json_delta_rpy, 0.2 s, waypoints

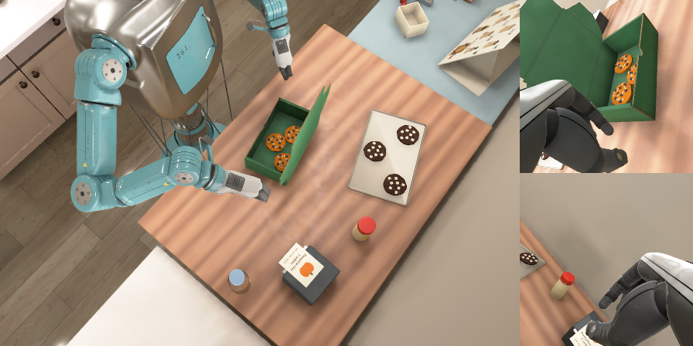R 494 -309 1218, 25 16 -96, 95 12 27, 11, tips 15 28 124, 15 64 125, 6 44 74. L 341 168 1029, 10 7 -99, -67 74 -2, 12, tips 15 -28 125, 15 -66 125, 7 -44 74. Base. Camera 674 -604 2250, -18 31 -93, 89 46 -2

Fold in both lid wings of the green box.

{"right": {"position": {"x": 1.0, "y": 12.4, "z": -6.2}, "rotation": {"roll": -4.5, "pitch": 0.4, "yaw": 11.0}, "grip": 0.13, "thumb": {"thumb_x": 0.1, "thumb_y": -1.2, "thumb_z": 0.3}, "index": {"index_x": -0.3, "index_y": 2.2, "index_z": 0.1}, "middle": {"middle_x": -0.1, "middle_y": 0.0, "middle_z": 0.1}}, "left": {"thumb": {"thumb_x": -0.6, "thumb_y": -0.2, "thumb_z": 0.2}, "index": {"index_x": -0.2, "index_y": -0.3, "index_z": 0.0}, "middle": {"middle_x": 0.0, "middle_y": 0.0, "middle_z": 0.1}}, "base": {"forward": 0.0, "left": 0.1, "turn_left": 0.0}}
